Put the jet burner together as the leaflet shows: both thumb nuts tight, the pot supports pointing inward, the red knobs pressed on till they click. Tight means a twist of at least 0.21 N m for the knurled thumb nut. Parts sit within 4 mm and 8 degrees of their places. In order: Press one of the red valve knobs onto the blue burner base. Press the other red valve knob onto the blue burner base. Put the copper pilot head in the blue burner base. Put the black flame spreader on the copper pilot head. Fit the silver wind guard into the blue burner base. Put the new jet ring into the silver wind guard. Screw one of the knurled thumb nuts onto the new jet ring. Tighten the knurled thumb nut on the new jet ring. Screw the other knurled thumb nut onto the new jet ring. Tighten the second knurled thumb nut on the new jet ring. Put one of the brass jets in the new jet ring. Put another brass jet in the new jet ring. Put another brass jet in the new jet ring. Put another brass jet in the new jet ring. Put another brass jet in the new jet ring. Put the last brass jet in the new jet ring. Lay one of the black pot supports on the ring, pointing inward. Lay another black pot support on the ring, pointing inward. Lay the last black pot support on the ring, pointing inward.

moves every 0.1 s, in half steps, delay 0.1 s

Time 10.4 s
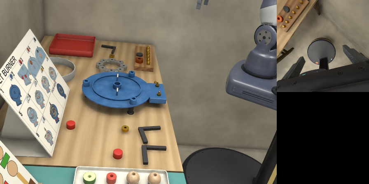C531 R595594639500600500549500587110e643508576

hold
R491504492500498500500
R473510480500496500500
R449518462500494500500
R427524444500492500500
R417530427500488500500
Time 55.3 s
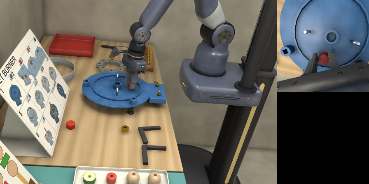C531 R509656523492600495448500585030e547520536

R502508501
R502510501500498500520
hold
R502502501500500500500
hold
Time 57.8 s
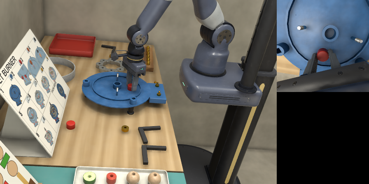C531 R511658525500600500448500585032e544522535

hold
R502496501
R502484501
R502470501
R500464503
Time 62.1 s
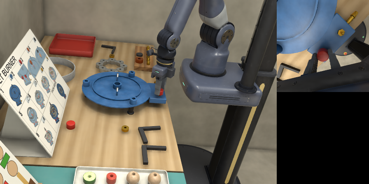C531 R540656518500600500552500585031e558516529

hold
R502496501500500500517
hold
hold
hold
R500496503
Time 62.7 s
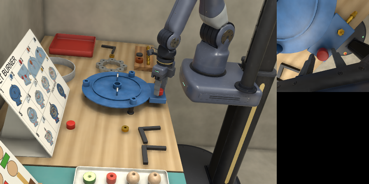C531 R540656518500600500552500585048e559516529

R499478502
R496460499
R476456485
R455464473500498500504
R442478464
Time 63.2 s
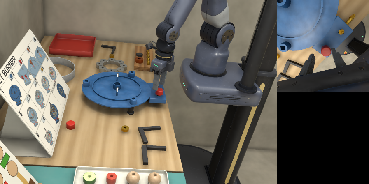C531 R537648516500600500552500585049e565512533

R437488463
R436494461500498500500
R436496461
R436498461
R434500460499498502500
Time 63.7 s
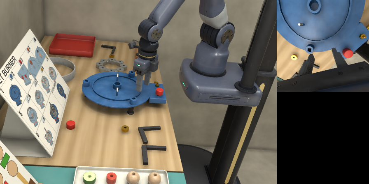C531 R519646505500600500551500586052e559515529

R428502458
R419504453500498500500
R407508445500496500500
R401510440
R394512437499496502500
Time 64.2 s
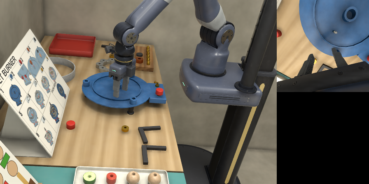C531 R500647494500600501549499587052e547524522

R397512439
R409512447499498502500
R418514452499496502500
R431516458
R439518464499498502500
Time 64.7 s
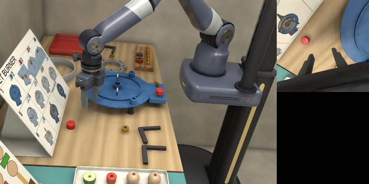C531 R471651477500600500546500589052e532542513

R445520469499498502500
R451524471499498502500
R467526480
R481526489500498500500
R493518496
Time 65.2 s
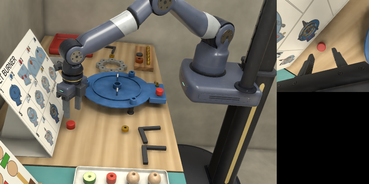C531 R459658470500600500545500589052e524559508

R499510502
R502502501
hold
hold
hold
R500520503
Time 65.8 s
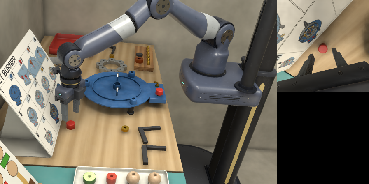C531 R458660469500600500544500590052e522562507

R500542503
R502550501
R502540501
R502526501499500502500
R502512501
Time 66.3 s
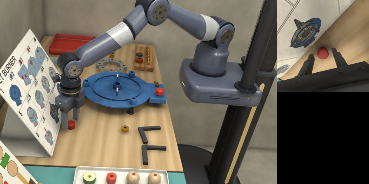C531 R458670469500600500544500590052e520568506

hold
hold
R502498501500500500460
R500498503500500500460
R500498503500500500460
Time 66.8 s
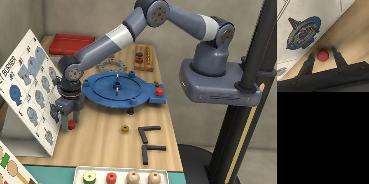C531 R458672469500600500544500590049e520569506

R502496501500500500461
hold
R502498501
R500494503
R503476503
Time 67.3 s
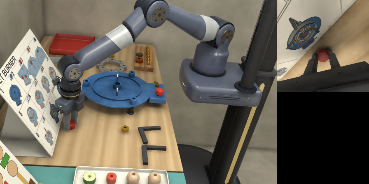C531 R458672469500600500544500590031e520569506

R503456503
R502450501
R502456501
R502474501
R503488503
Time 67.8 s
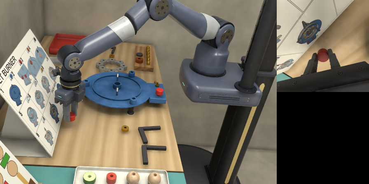C531 R458661469500600500544500590031e522563507

hold
hold
R504476508499498502500
R509454521499494502500
R522444545500488500500
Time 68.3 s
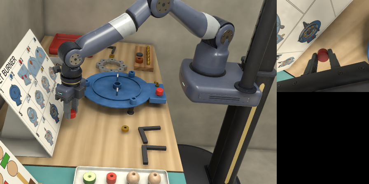C531 R458658470499600500543501590031e523561508

R538446569501480498500
R549456581500478500500
R555468583500478500500
R568474587501476498500
R580478591501474498500
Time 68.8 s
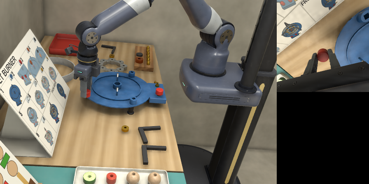C531 R470647489499600500526501597031e531540518

R590480595500474500500
R594484590500476500500
R599486584503478500500
R603490579503478500500
R603492574501478498500
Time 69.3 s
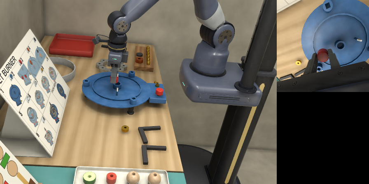C531 R493643510499600500505500600031e546522531

R601494567501480498500
R593498558500482500500
R585502551500484500500
R583508547501484498500
R580514542501486498500
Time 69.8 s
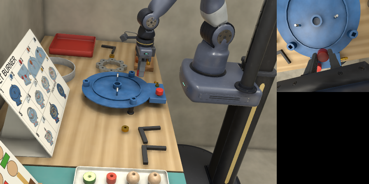C531 R521642528499600500485500599031e562512541

R577520539500488500500
R572526535500488500500
R552530523501490498500
R531530513
R512522508
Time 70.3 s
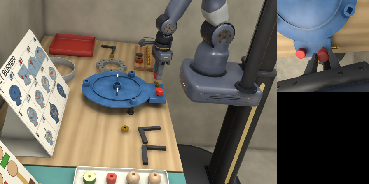C531 R538648536499600500475500597031e566510543

R505512504
hold
R500500500
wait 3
R500504500
R500510500499504502500
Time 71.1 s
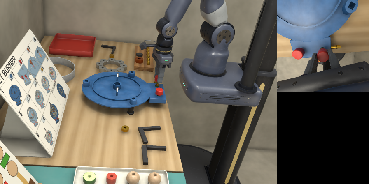C531 R540652537500600500474500597031e562512542

R500510500499532502500
R500504503500564500500
R500504503500584500500
R500504500498590499500
R500504500498590499500
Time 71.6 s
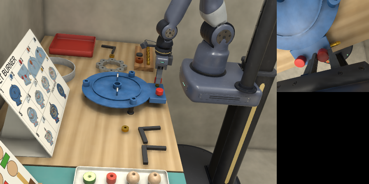C531 R540654537499600500515500599031e559513541

R502504501500588500500
R502508501500566500500
R502510501500540500500
R500512503500518500500
R500510500
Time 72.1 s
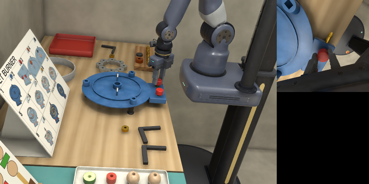C531 R540656537500600500572500569031e556514541

R500506500
hold
hold
R502500501
R502498501
hold
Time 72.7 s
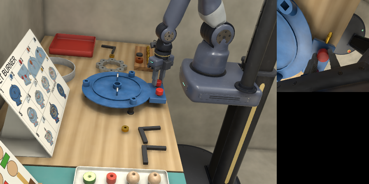C531 R540657537500600500574500567031e555515540

hold
R502498501500500500517
hold
hold
hold
R499486502
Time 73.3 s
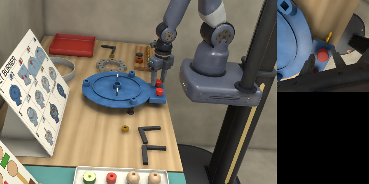C531 R540656537500600500574500567048e555515540

R499464502
R488458511499498502512
R472470526500494500500
R461484540500492500500
R456490549500490500500
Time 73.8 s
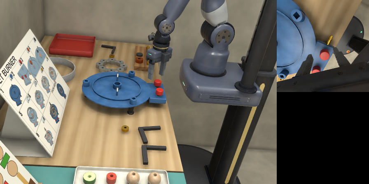C531 R537649539500600500573500568060e564511545

R459496552500490500500
R462498554500490500500
R465498557502490501500
R468500559502492501500
R469502574503490500500
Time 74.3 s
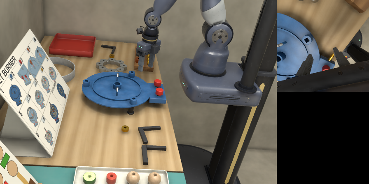C531 R525648555499600500566501575060e560512552

R466502597501486498500
R469502608500486500500
R479502605502488501500
R490502596502488501500
R495502587502490501500
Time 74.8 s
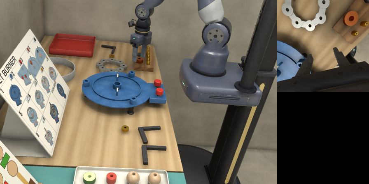C531 R518649580500600499557501582060e556515565

R500502581503490500500
R505504578501490498500
R509508576500492500500
R515512575502492501500
R515516565503492500500
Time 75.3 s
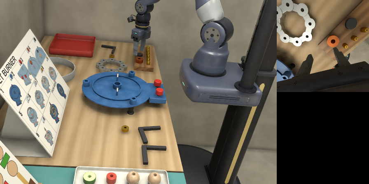C531 R519650602500600499549501587060e555519577

R512518547
R506516526500498500500
R502514510
R502508501
hold
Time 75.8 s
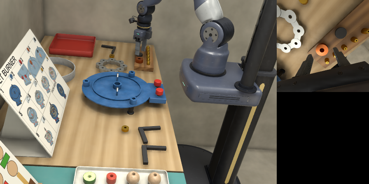C531 R522655611500600499546501589060e554522585

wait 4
R501500498
hold
hold
R500500500
hold
R501502498
R501520496
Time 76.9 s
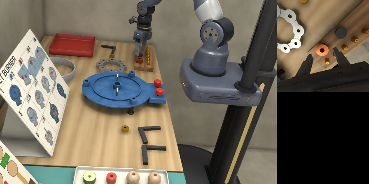C531 R522655611500600500546500589060e553522585

R500540494
R498546496
R500538497
R501526498
R500514500
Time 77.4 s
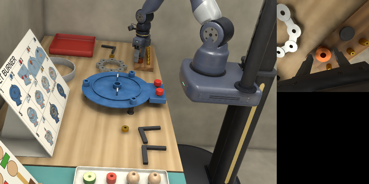C531 R521665610500600500546500589060e548528589

hold
R502500501
R503500500502500501460
R501500498500500500460
R500498500500500500460
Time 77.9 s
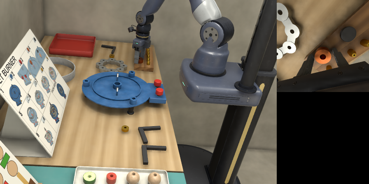C531 R522666610499600500546500589051e547529590

R500498500500500500460
R501500498500500500490
R501500498500500500490
R500496500500500500490
R500486500
R502472501
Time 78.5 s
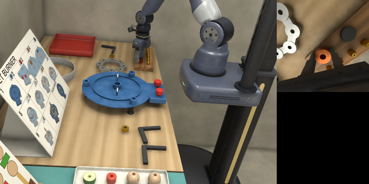C531 R521666610500600500546500589041e546529589

R503458500
R501450498
R501454498
R501468498
R500484500
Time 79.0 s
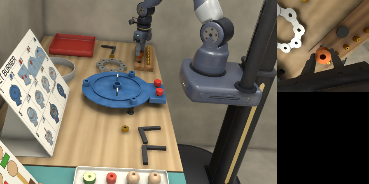C531 R522655610500600500546500589041e553523584

hold
hold
hold
R494478492500496500500
R484460481500494500500
R467456462500488500500
